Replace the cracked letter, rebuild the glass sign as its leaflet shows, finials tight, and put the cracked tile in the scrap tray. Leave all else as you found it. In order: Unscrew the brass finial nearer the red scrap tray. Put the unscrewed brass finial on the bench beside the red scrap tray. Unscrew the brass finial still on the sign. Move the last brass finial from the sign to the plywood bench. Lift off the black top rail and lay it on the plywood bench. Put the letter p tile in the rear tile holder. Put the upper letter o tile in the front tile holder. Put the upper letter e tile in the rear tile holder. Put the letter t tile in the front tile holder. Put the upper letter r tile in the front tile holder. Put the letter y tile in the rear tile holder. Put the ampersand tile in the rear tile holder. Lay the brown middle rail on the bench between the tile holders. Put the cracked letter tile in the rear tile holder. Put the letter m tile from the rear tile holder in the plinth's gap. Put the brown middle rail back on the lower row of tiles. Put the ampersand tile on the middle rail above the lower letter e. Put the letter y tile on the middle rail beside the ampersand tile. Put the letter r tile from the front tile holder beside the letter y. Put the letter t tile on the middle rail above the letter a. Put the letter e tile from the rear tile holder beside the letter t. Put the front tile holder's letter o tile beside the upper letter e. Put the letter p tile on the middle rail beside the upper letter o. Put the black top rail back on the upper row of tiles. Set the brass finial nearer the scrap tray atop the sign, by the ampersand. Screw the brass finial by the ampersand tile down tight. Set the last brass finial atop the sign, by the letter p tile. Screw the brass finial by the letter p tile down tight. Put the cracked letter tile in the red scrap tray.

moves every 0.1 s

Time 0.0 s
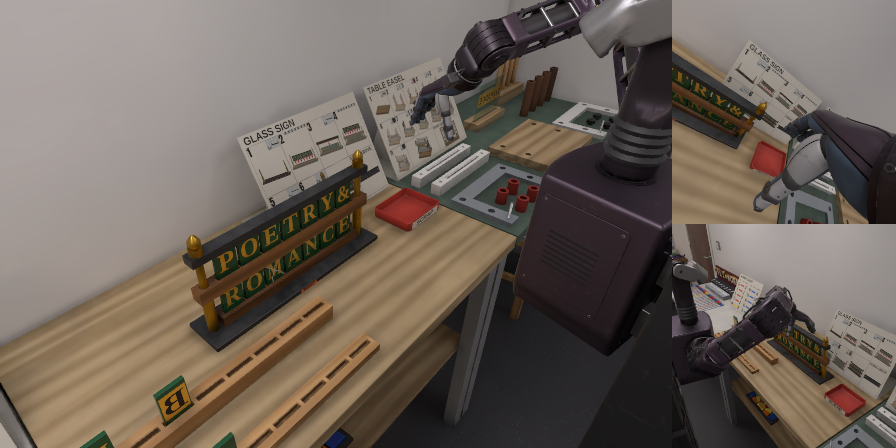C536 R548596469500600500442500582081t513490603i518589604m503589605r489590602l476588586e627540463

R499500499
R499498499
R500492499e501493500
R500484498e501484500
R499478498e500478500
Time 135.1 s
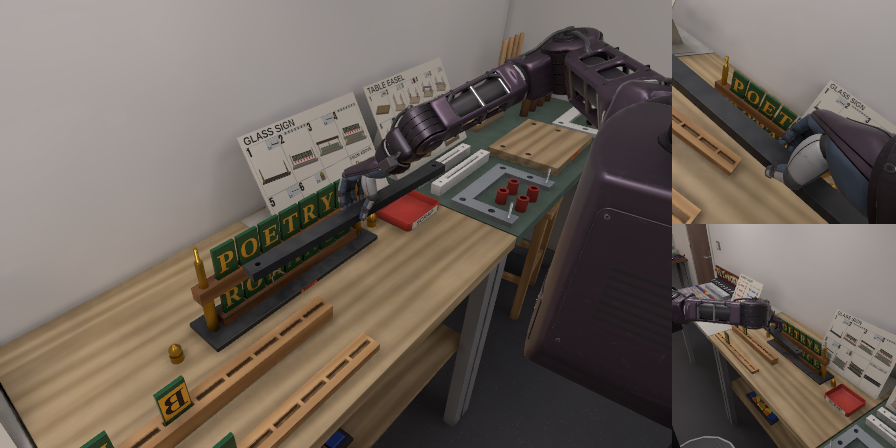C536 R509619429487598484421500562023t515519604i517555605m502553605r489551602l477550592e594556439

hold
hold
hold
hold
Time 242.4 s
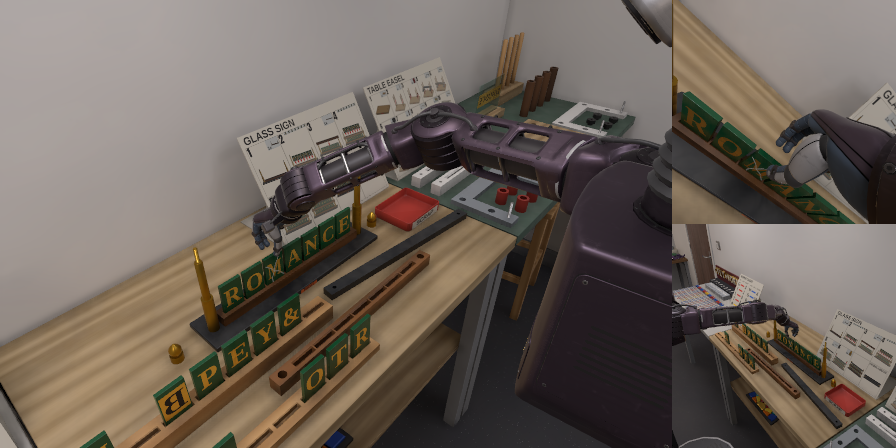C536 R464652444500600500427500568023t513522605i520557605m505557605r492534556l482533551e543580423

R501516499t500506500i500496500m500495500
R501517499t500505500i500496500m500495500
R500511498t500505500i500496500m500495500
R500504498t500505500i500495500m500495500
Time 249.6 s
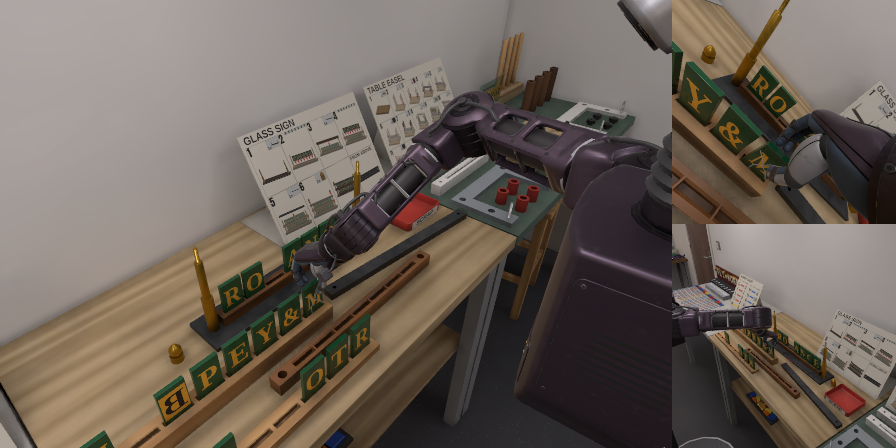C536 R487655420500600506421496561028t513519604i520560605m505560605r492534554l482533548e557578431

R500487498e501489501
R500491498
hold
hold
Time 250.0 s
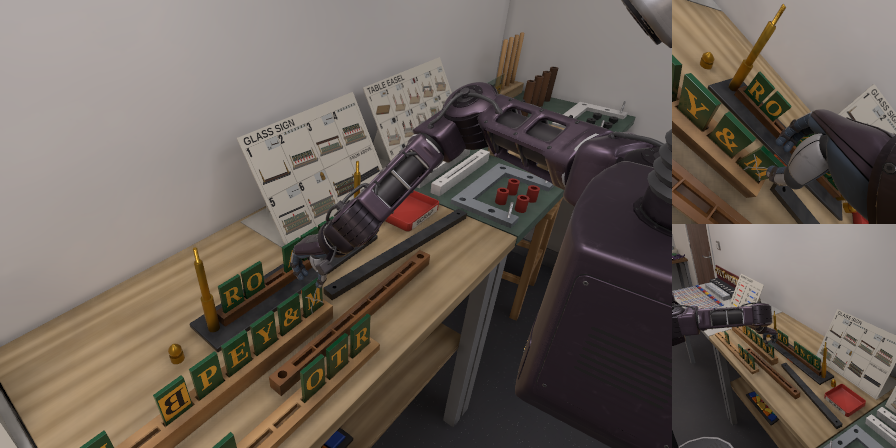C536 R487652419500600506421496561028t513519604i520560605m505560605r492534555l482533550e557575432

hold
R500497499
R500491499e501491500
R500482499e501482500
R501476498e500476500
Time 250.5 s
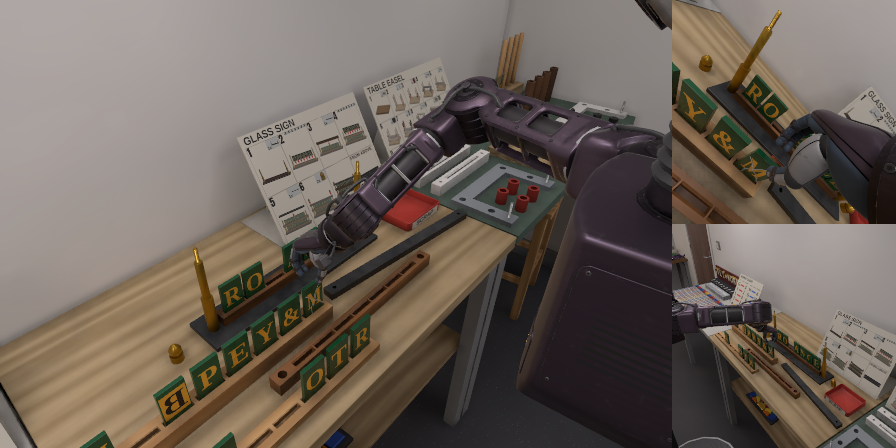C536 R486648420500600506421496561028t513519604i520560605m505560605r492534555l482533550e557572432

R501474498e500476500
R500477499e501477500
R500482499e500482500
hold
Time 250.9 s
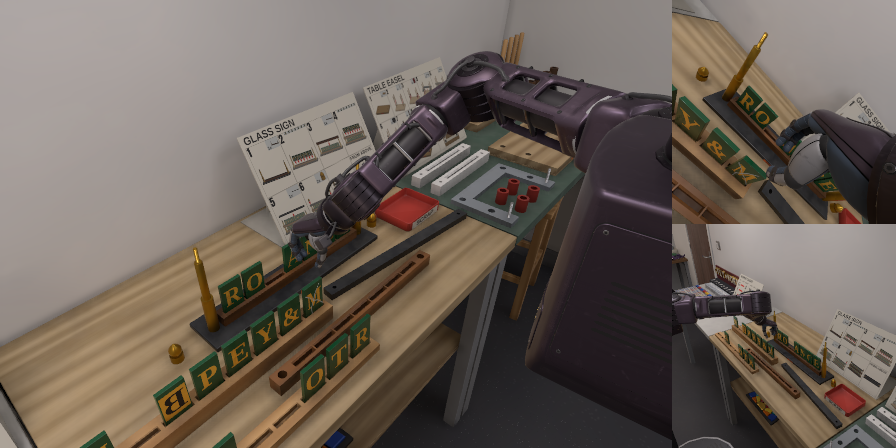C536 R487639420500600506421496561028t513519604i520560605m505560605r492534555l482533550e557562432

hold
hold
hold
hold
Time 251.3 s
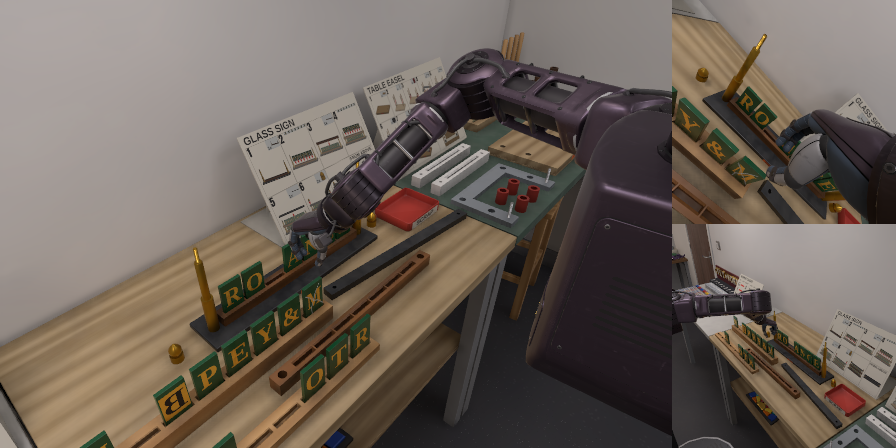C536 R487639420500600506421497561028t513519604i520560605m505560605r492534555l482533550e557562432

B501503505
B503514518
B506527536
B508538550
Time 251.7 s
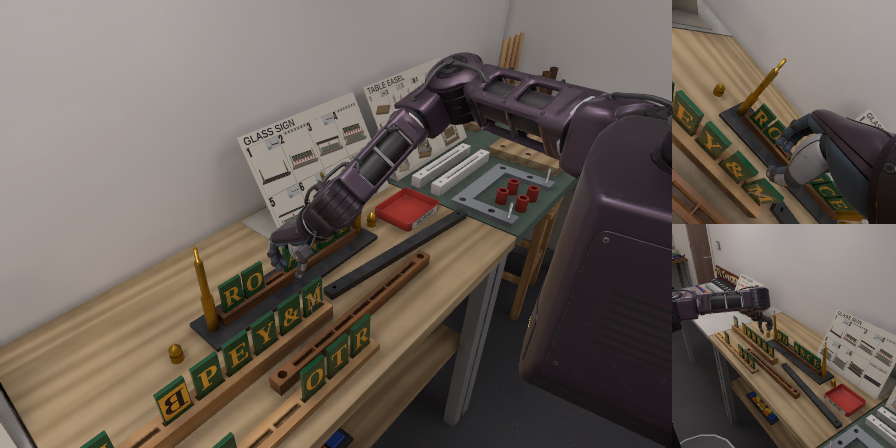C536 R474638407499600505417496555028t513519604i520560605m505560605r492534555l482533550e546562426

B510544558
B510543558
B508536550
B505527536
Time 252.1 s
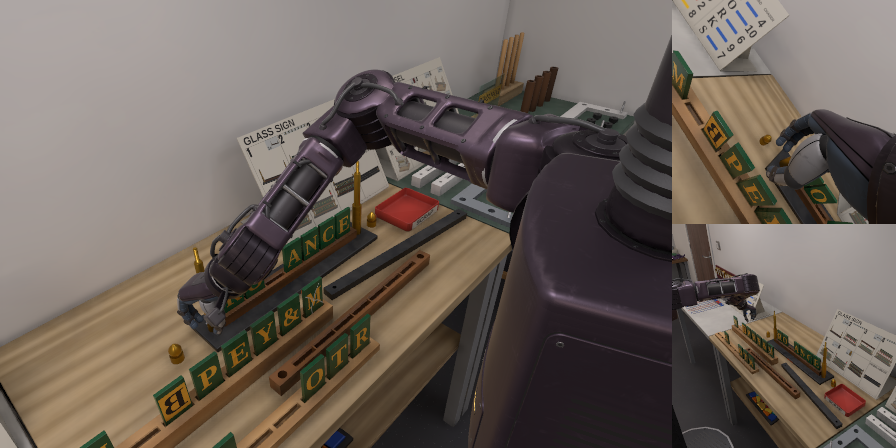C536 R446639376499600506409497541028t513519604i520560605m505560605r492534555l482533550e514562407

B502513517
hold
hold
hold
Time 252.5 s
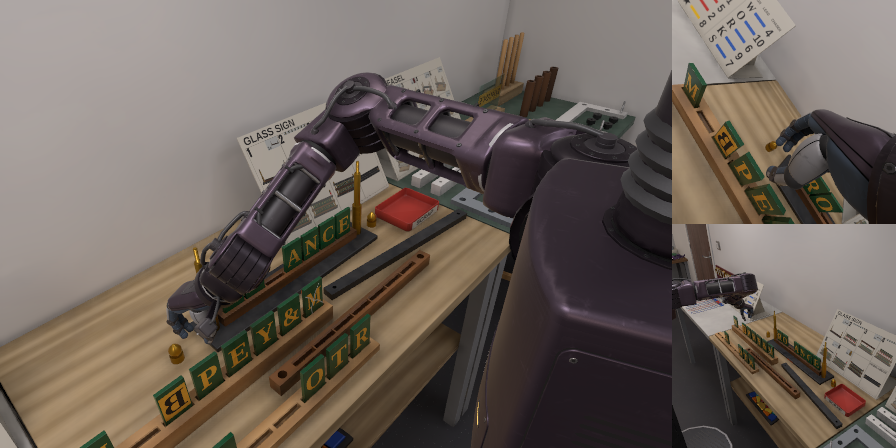C536 R445638374498600505408496539028t513519604i520560605m505560605r492534555l482533550e510562403

hold
hold
hold
hold
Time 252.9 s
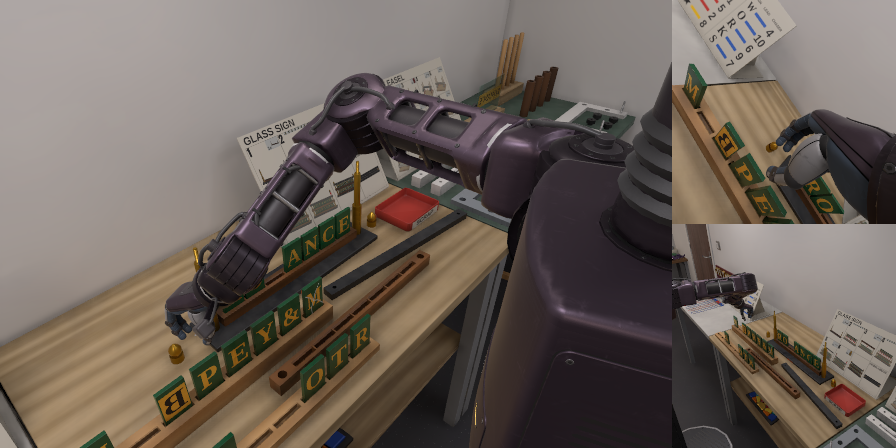C536 R444639373499600506408497539028t513519604i520560605m505560605r492534555l482533550e509562403

hold
R492501490500502500500
R482502479500504500500
R472505468499507500500
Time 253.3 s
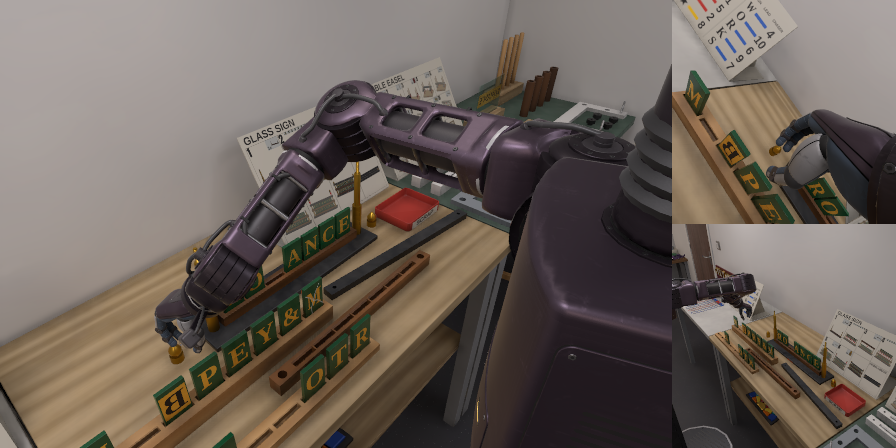C536 R440639368499600505410497543028t513519604i520560605m505560605r492534555l482533550e506563399

R467507463498509500500e467511463
R465509460498511500500e465513455
R464509460498513500500e468516450
R465511460498513500500e472520446
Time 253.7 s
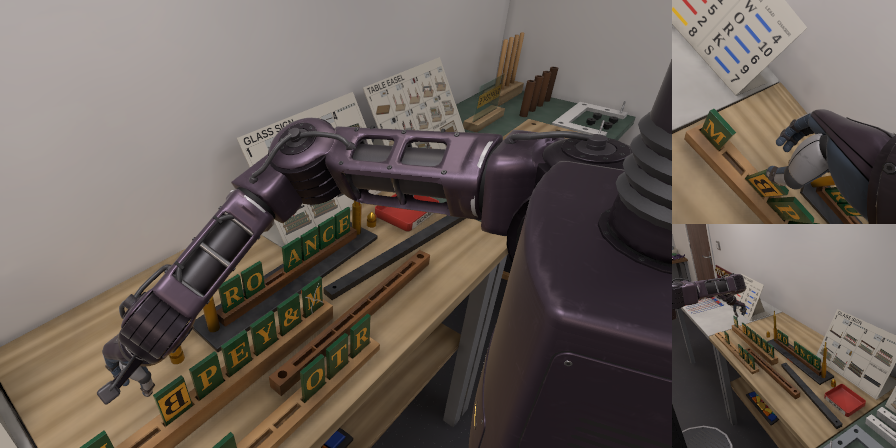C536 R425643352500600502418499557028t513519604i520560605m505560605r492534555l482533550e492569382

R466511462498512501500e478521444
R470511466499509501500e484522446
R475511472500506501500e492524452
R483510480500504501500e496522463
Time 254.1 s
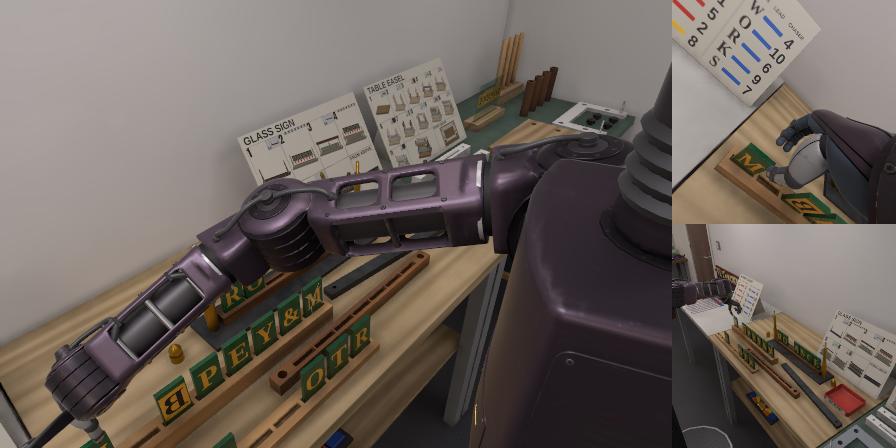C536 R414648339501600500425501566028t513519604i520560605m505560605r492534555l482533550e485578360

R490507489e499515476
R496504495
R499501499500500501500
hold
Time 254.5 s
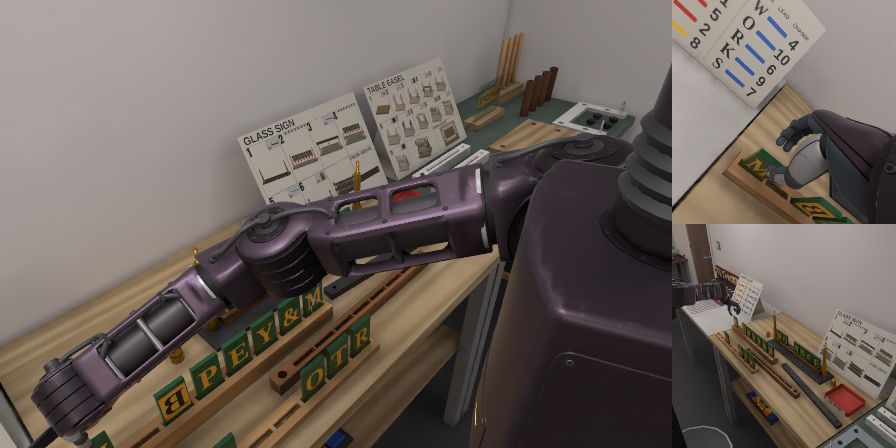C536 R412650338500600500426500567028t513519604i520560605m505560605r492534555l482533550e485582353

hold
hold
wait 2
R502499500
hold
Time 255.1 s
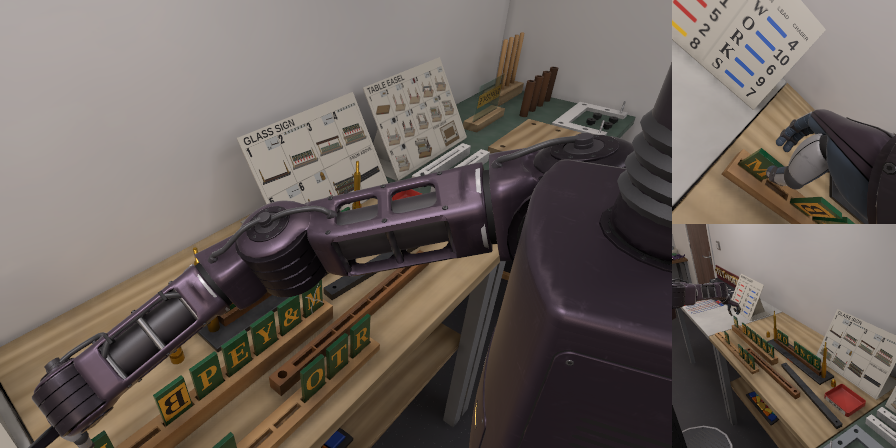C536 R412650338500600500426500567028t513519604i520560605m505560605r492534555l482533550e485582354

hold
hold
R500502500t500504500i500496500m500495500
R500505502500501500500
R501508502t500504500i500496500m500495500e502510496
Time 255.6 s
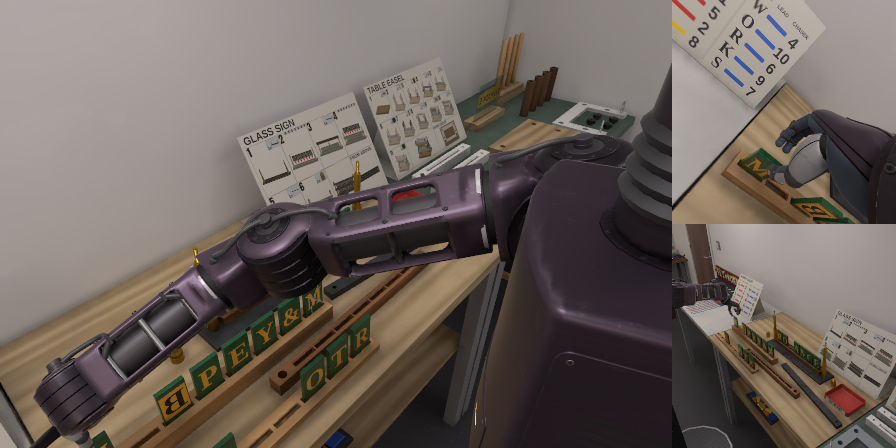C536 R412651338500600500426500568022t513522604i520557605m505556605r492534555l482533550e486583353

R501511500t500504500i500495500m500495500e504513494
R501514499m500495500
R501513499t500503500i500495500m500495500
R501508499t500503500i500495500m500495500
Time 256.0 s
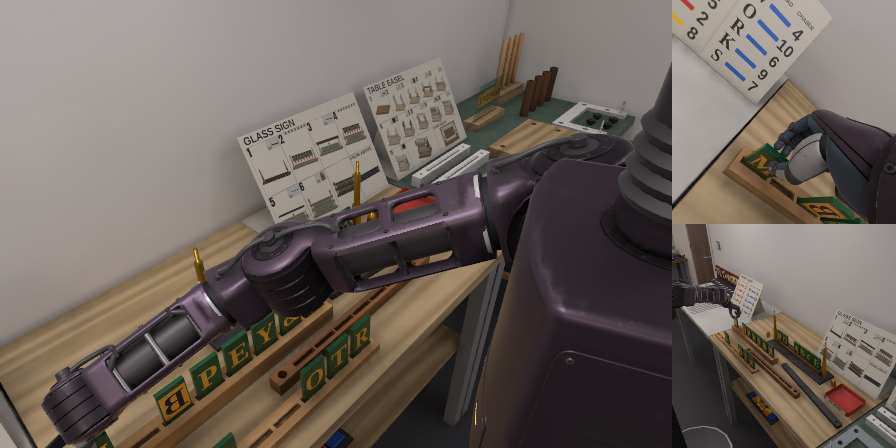C536 R412656339500600500427500568013t513525604i520552605m505551605r492534555l482533550e487587350

R501503499501500500500t500504500i500495500m500495500e502506496
Ri500495500m500495500e502506498
R501499499500500500500t499504500i500495500m500494500
Rt500499500i500495500m500499500
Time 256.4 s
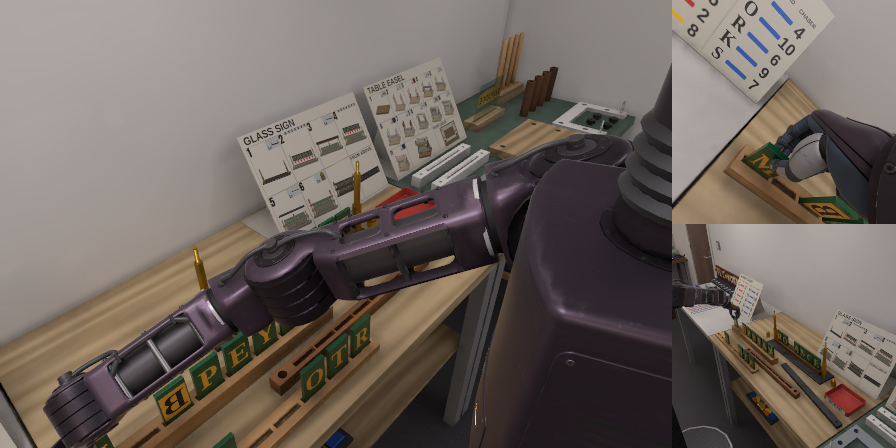C536 R412657339500600500427500568006t513528605i520546606m506546606r492534555l482533550e488589350

Rt500504499i499499499m500498498
Rt501509497i499498498m499497497r500500498l500500499
Rt501513496i499497498m499495497l500500498
Rr500500497
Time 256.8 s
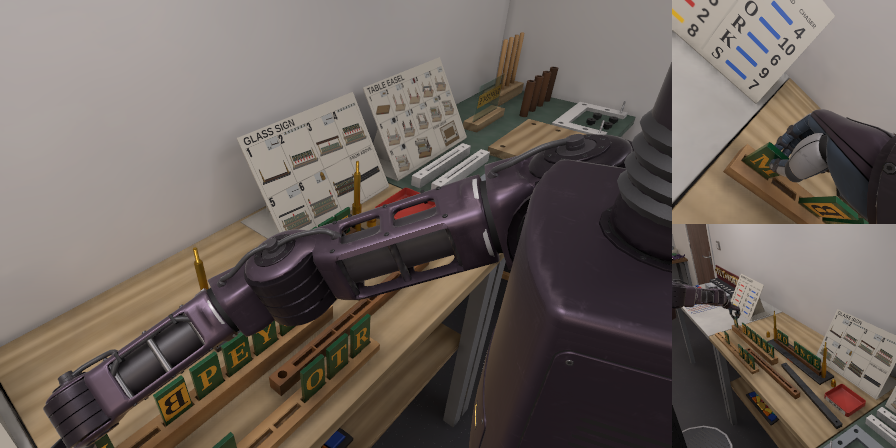C536 R412657339500600500427500568004t513529604i520546605m505545605r492534554l482533549e488589350

Rt501510497l501500498
Ri499495498r500500498l501500498
Rr500500498
Rr500500498l500500498
hold
Rr499500498l500500498
hold
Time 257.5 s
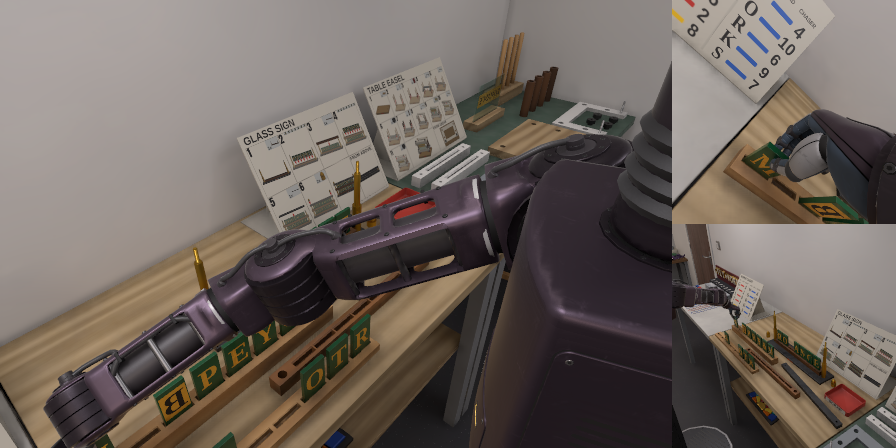C536 R412657339500600500427500568004t513529604i520545605m505545605r492534549l482533544e488589350

Rr500500498l500501499
hold
R501498499
R501491499
R501482500t500510497m500495498r500501499l500501499
R501475501
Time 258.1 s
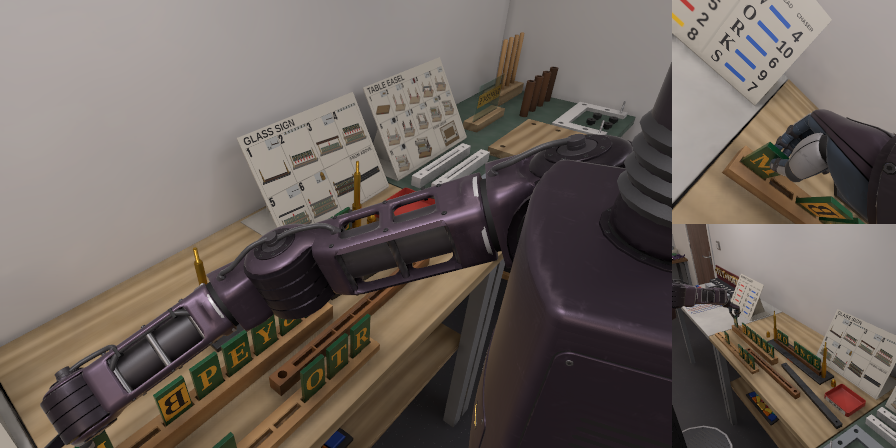C536 R412654339500600500427500568004t513529604i520545605m505545605r492534548l482534544e487588352

R503470503
R508463511
R513458521r499501499e503471543
R521460534e506458551
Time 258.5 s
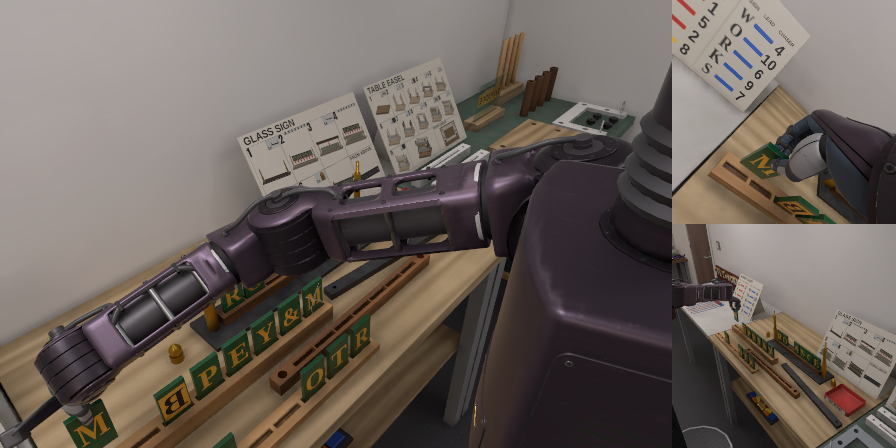C536 R414640343500600500426500568004t513529604i520545605m505545605r492535547l482535543e487580365

R527467543e512449553
R531476549e518456551
R532483550e525470548
R533488552e533482548
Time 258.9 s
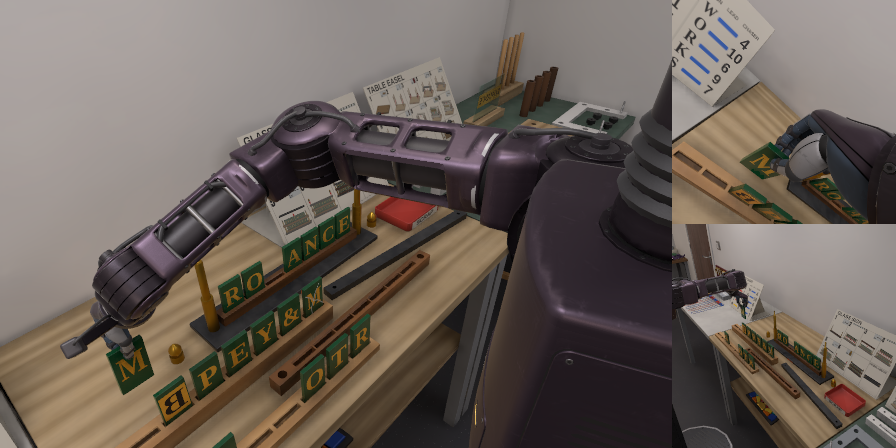C536 R426629362499600500426499568004t513529604i520545605m505545605r491536547l482535543e494563386

R532490553e537488545
R532494554e539491541
R531497553e540494536
R530498552e541495532
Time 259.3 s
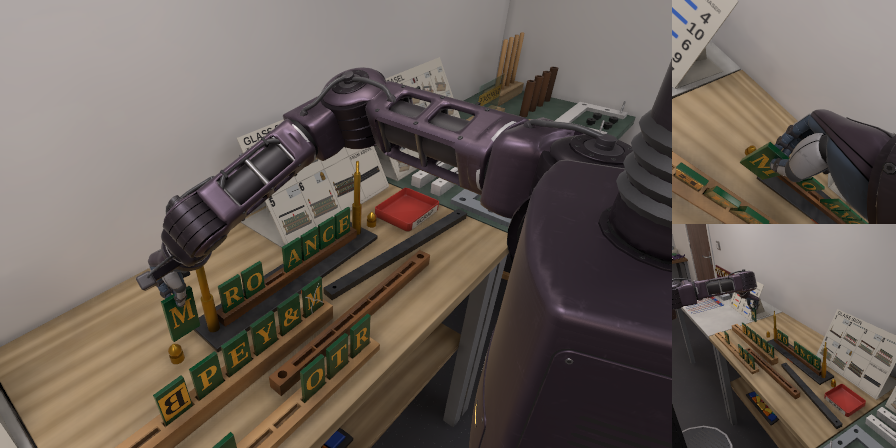C536 R438627384500600500427500568004t513529604i520545605m505545605r491536547l482535543e510559403

R530500552e541498528
R530502552e540500524
R529503553e541500521
R529504554e539500517
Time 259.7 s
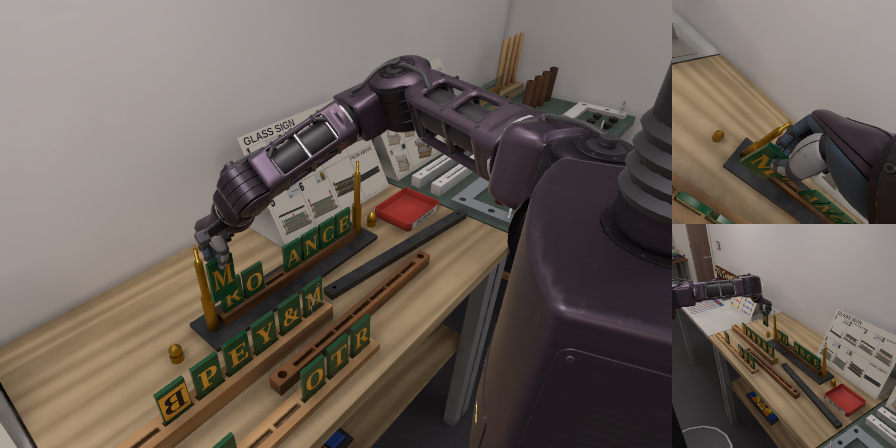C536 R450628406500600500426500568004t513529604i520545605m505545605r491536547l482535543e527559413

R528505554e536500514
R526507554
R524508554
R519508549
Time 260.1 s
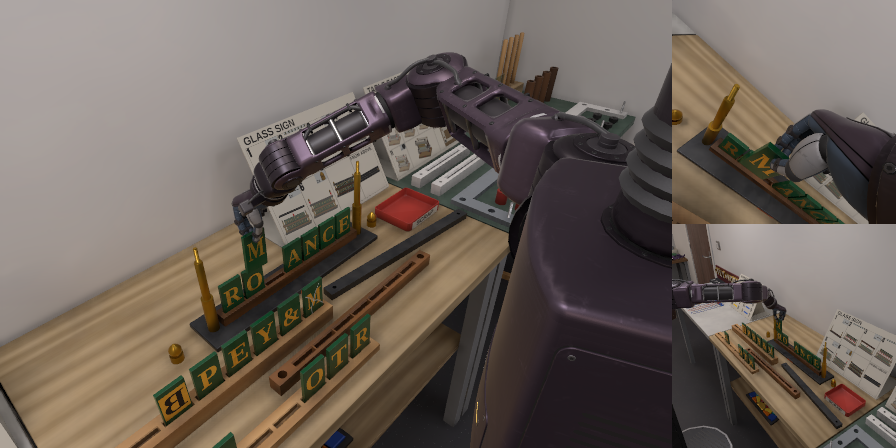C536 R461631429500600500426501568004t513529604i520545605m505545605r491536547l482535543e540559418

R514507542501501500500
R507506530t502510497r500501500
R503504520
R501501509
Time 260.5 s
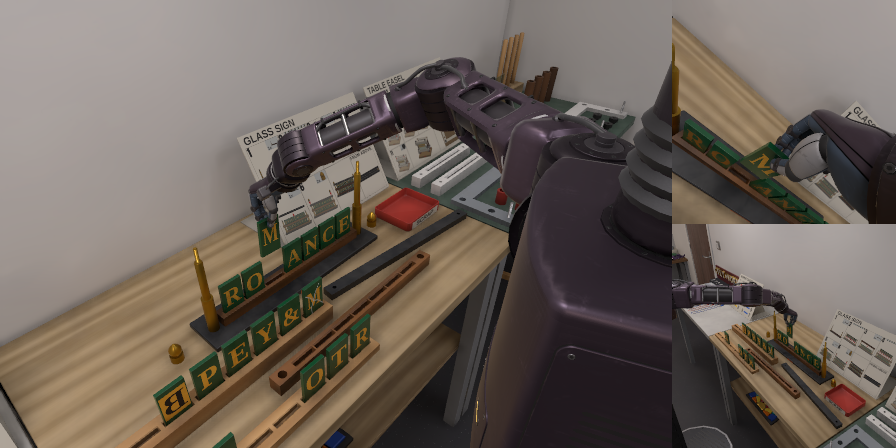C536 R464634443501600500427500568004t513529604i520545605m505545605r491536547l482535543e542561418

hold
hold
hold
hold
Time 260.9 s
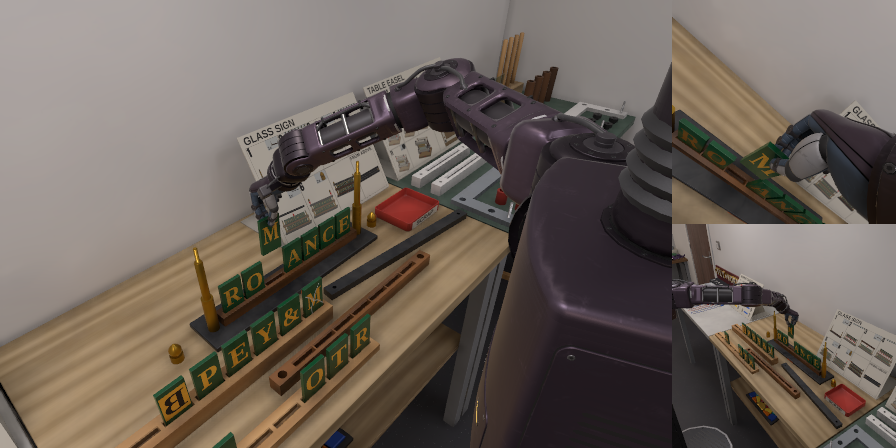C536 R464634444500600500427500568004t513529604i520545605m505545605r491536547l482535543e542561418

hold
R500499498
hold
R500499498
R500499498
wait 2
R500509498500499500500
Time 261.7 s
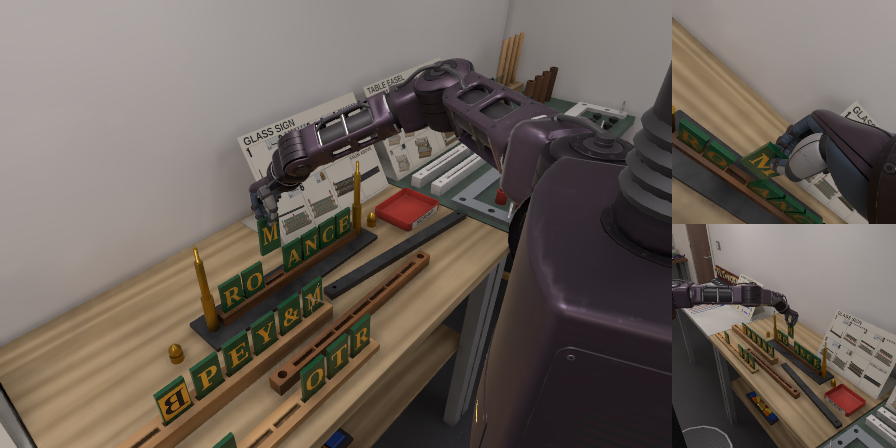C536 R464634444500600500427500568004t513529604i520545605m505545605r491536547l482535543e542561418

R500519498
R500526499501499499500e490511497
R500527499501498499500e490509496
R501527499t500511497
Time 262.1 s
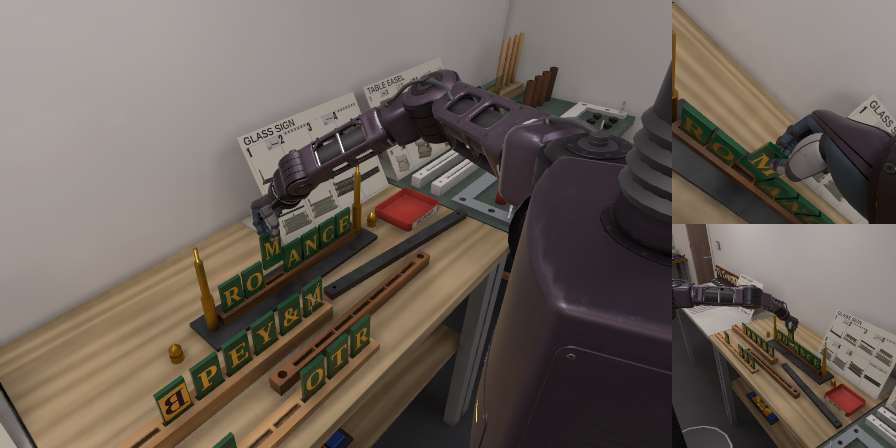C536 R464645444502600501425501567004t513529604i520545605m505545605r491536547l482535543e538565417

R501525499501499500500
R501520499
R500513499501499500500
hold
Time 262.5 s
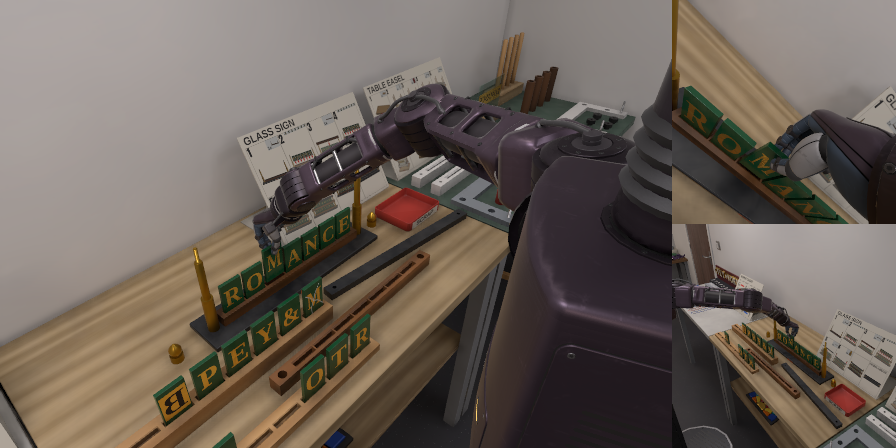C536 R464653444502600502425500566004t513529604i520546605m505545605r491536547l482535543e536570416

R500501498
hold
hold
hold
R501499499500501500500
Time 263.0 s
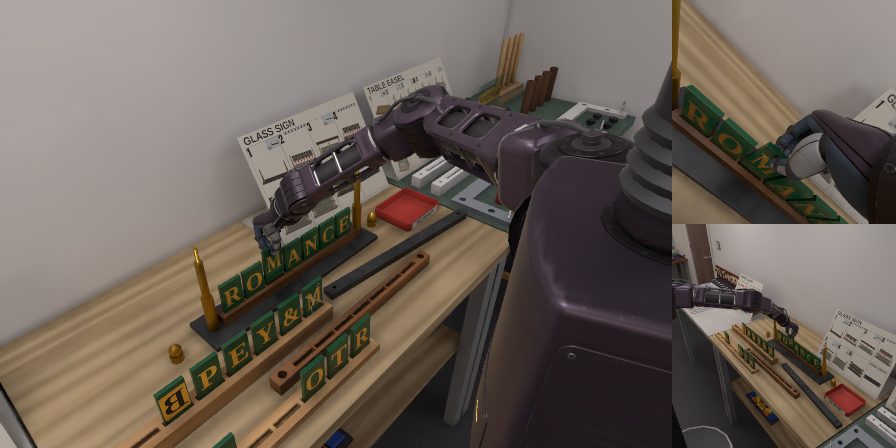C536 R464653444502600502425500566004t513529604i520546605m505545606r491536547l482535543e535571416

R500501499500502500500
R500504498
R500506498
R501506499501501500500
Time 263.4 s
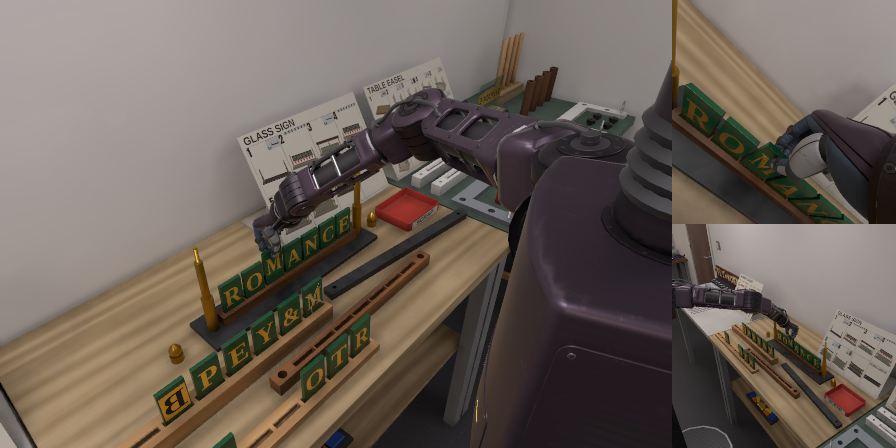C536 R464655444502600502426500567004t513529604i520546605m505545605r491536547l482535543e535572415

R501507499
R501507498
R500507498
hold
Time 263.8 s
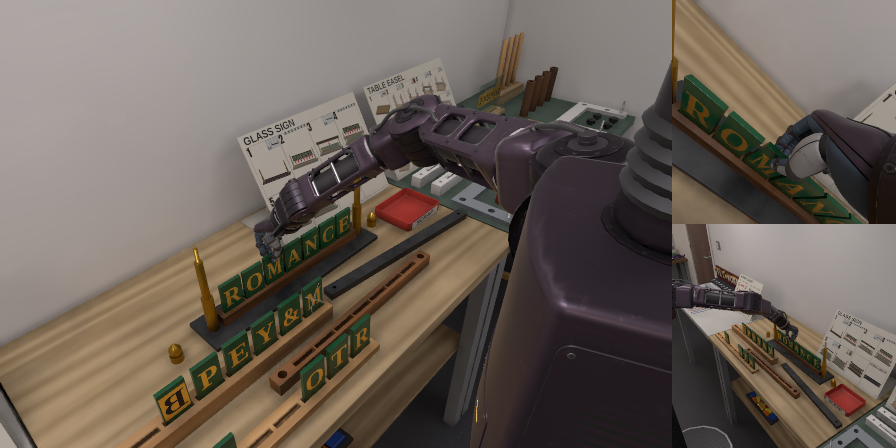C536 R464658444502600502426500568004t513529604i520546605m505545606r491536547l482535543e533574414

hold
R501500499
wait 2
Rt501505498i499498499m500497499
Rt501500500i500500501m500499500
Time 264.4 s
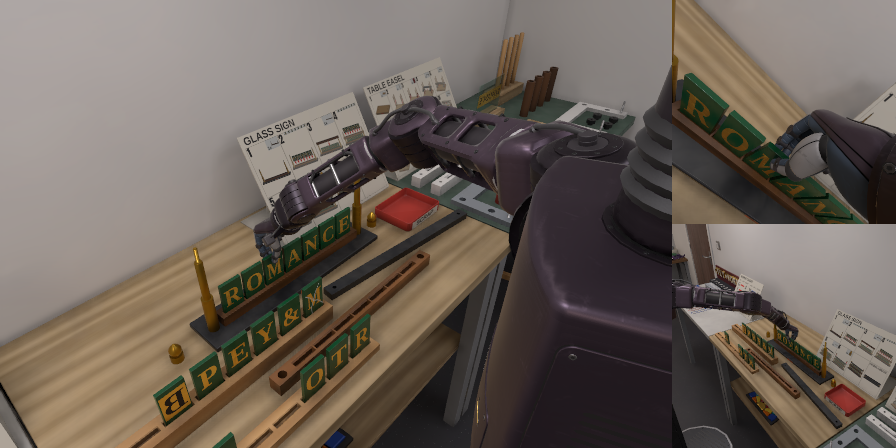C536 R464658444502600502426500568004t513529604i520546605m506546606r491536547l482535543e533574414

Rt500498500i500502500m500502500
Rt500496500i500504500m500504500
Rt500490500i501512499m500514499r500500501l500500501
Rt500490500i500512500m500514500r500500503l501498502
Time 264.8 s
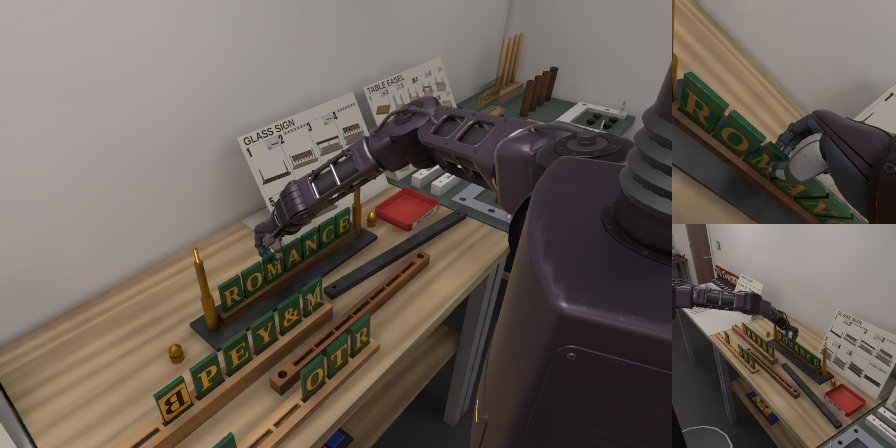C536 R464658444502600502426500568019t513522605i520553605m506554605r491536548l482535543e533574414

Rt500494500m500509500r500499504l500498504
Rr500498506l500499503
Rt500501500l500500502
Rl500500501
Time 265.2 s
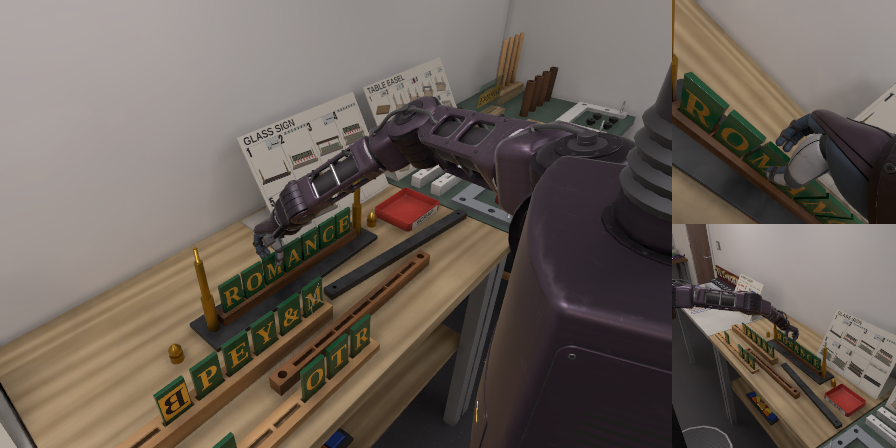C536 R464658444502600502426500568028t513519605i520559605m506560605r492534554l482533547e533574414

Rr500500502l500500501
Rl500500501
R501495499r500500501l501500501
R501489499l501500501
R500485498l500500501
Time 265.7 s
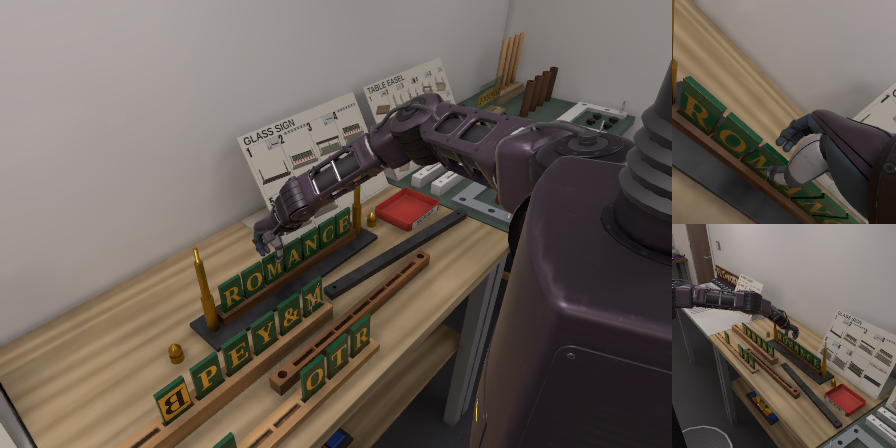C536 R464656444502600503426500568028t513519605i520559605m506560605r492534555l482533548e534573415

R500486498l500500502
R500491498
R501496499
hold
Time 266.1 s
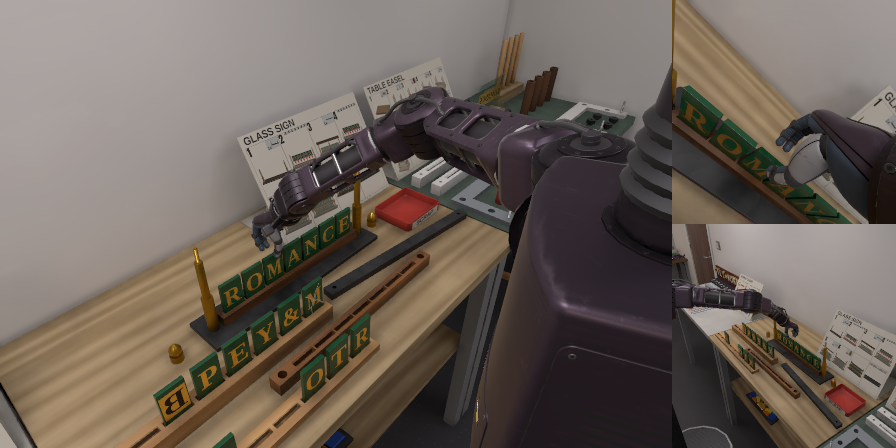C536 R464653444502600502426500568028t513519605i520559605m506560605r492534555l482533550e535571416

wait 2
Rt500499500i500502501
Rt499493501i500509502m500505501r500499504l501499501
Rt499483501i499519501m499515501r500499520l501497511
Rt500475499i498522499m498524500r498519542l499508532
Rt500477498i498520497m498524499r497547542l494535539
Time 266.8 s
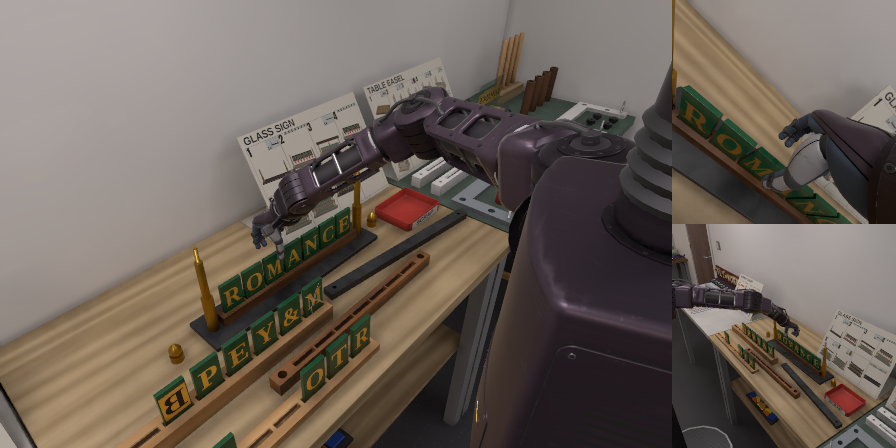C536 R464653444502600502426500568058t512504606i519577607m505573607r491533577l483530563e535571416

Ri498512497r497550526l493553525
Rm499508499r500535506l495544506
Rr501516499l499523495
Ri500501500r501510499l500510495
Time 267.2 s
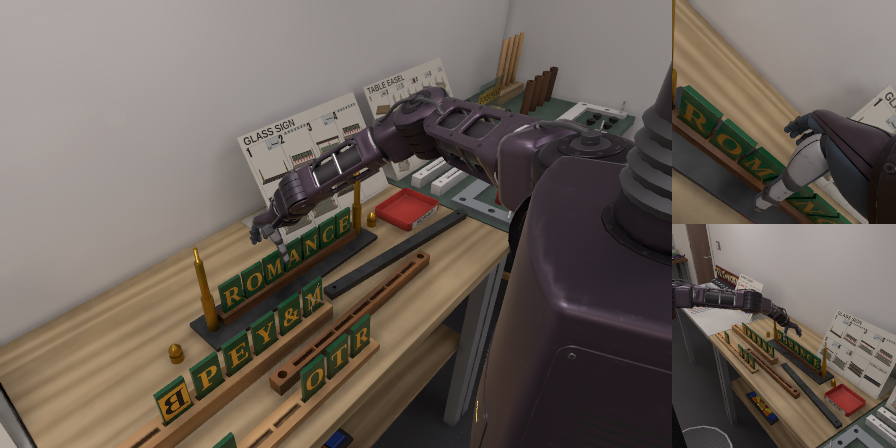C536 R464653444502600502426500568081t512490603i517588604m503589605r489584603l476582589e535571416

hold
Rt500503501i500498501m500498500r500499499l500502499
R507495495499499500500t500516501i500484501m500488500r500489500l501493504
R518489491499499501500r500489500e520490508
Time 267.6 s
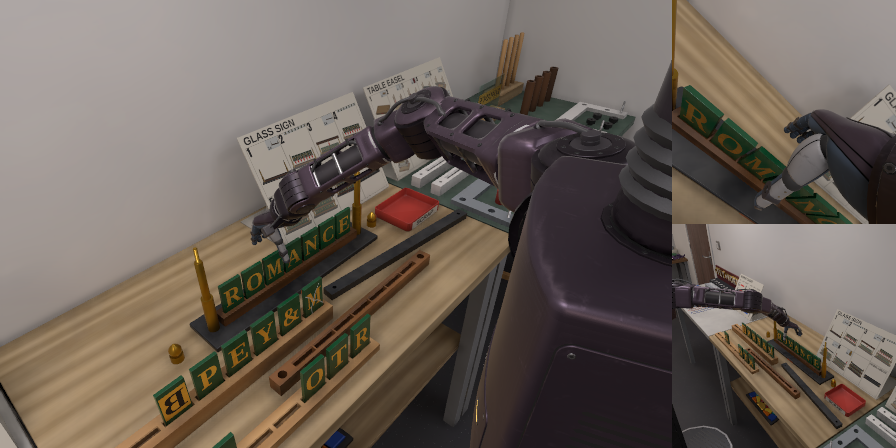C536 R465652443502600502426500567079t512494604i517584605m503586605r490585602l476586587e536571416

R532487485497499502500i500488500m500488500r500488500e539487510
R543490479496498504500t500509500i500490500m500488500r500489500l500490503e549490510
R550496476495497505500t500506500i500494500m500488500r500489500l500489502
R552502474493497505500t500506500i500495500m500495500r500495500
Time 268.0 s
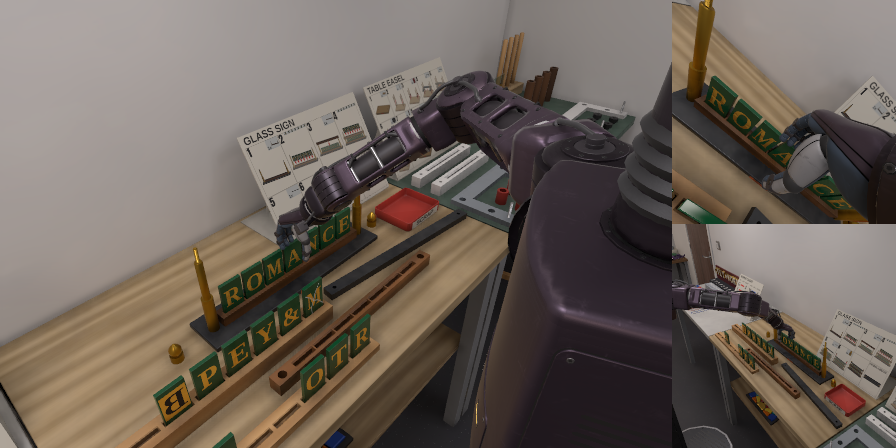C536 R480649436497600498424499565047t512509605i517568605m503570605r490570602l477573592e555567420

R552508475492497505500t501500500i500499500r500496500l500496499
R550514475493496505500t501505500i500497500m500500499l500499499
R547523477494497504500t500499500i500499500m500499500
R542530479494498504500t500505500i500497500m500498500
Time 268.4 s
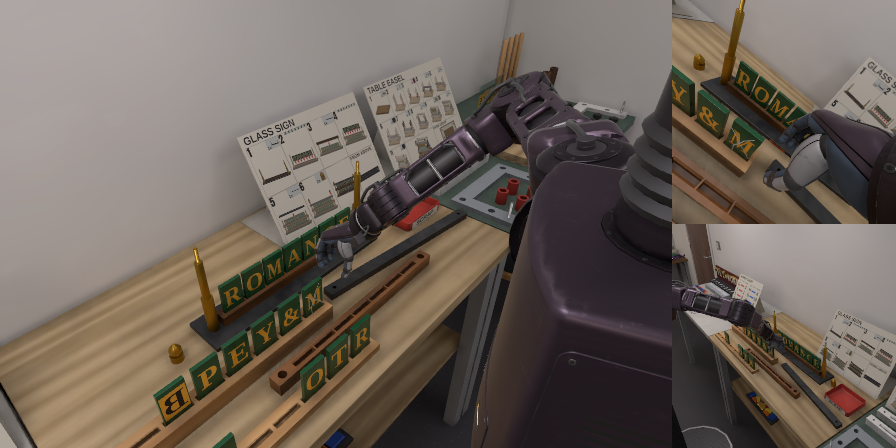C536 R500654427490599488421500562042t513513605i517566605m503568605r490567602l477568591e574567418

R532534484496498503500t499500500i500499500m500500501
R521535489497498501500t500506499i500497500m500499500
R510529494t500499500i500501500m500498500
R504521497499500500500
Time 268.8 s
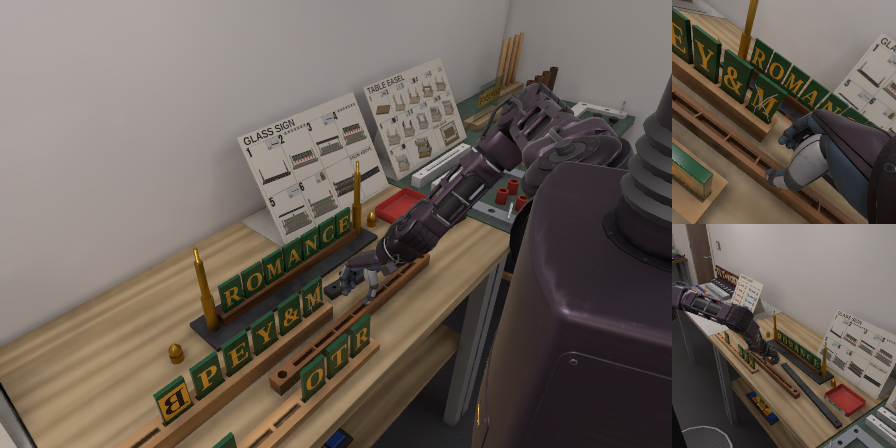C536 R510667422488598483420501560037t513516604i517564605m503567605r490566602l477568591e575572417

R501511498m500499500
hold
hold
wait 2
R499500500
